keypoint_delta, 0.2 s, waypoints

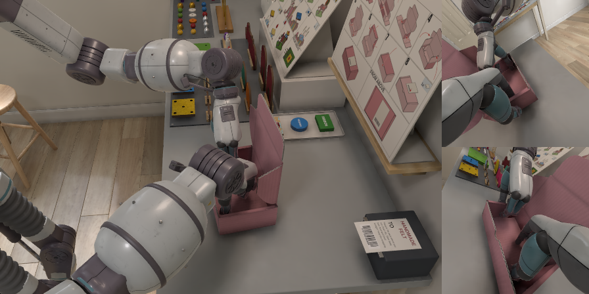R 22 752 628, 0 100 1, 53 -1 85, 40, tips 22 16 153, 22 98 155, 9 54 93. L -6 741 767, 1 100 3, -20 -3 98, 1, tips 22 -44 152, 25 -71 151, 9 -60 80. Base. Camera 775, -2 67 74, 100 2 0

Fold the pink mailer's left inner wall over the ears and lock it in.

R496521498510501515494500489t503506500i501497500m500500501 L502499504498501499501500490t500502500i500500499m500500500 B500500500
